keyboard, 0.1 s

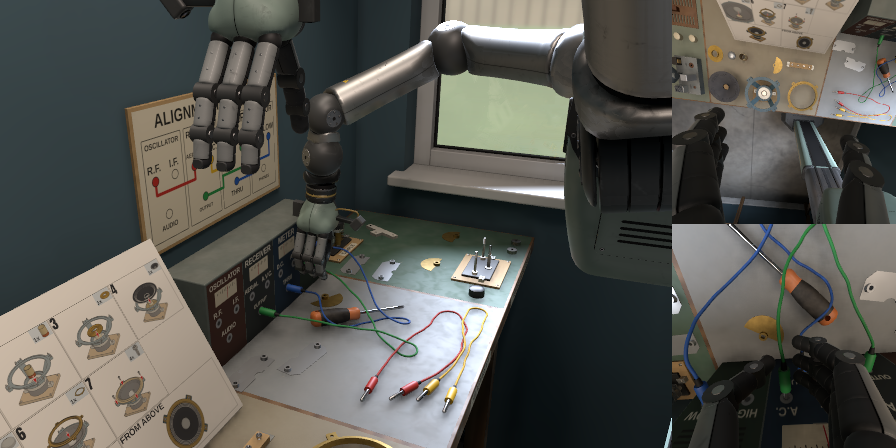R -37 528 1107, -5 100 3, -42 1 -91, 19, tips 0 -19 145, 23 18 147, 0 18 147, -23 18 147. L -65 128 556, 0 100 0, 36 0 93, 126, tips 0 76 145, 23 -74 147, 0 -74 147, -23 -74 147. Base. Camera 622, 0 37 93, 100 0 0

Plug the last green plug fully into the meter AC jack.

R> x1 thumb 0 1 0 index 0 -2 0 ring 0 -1 0
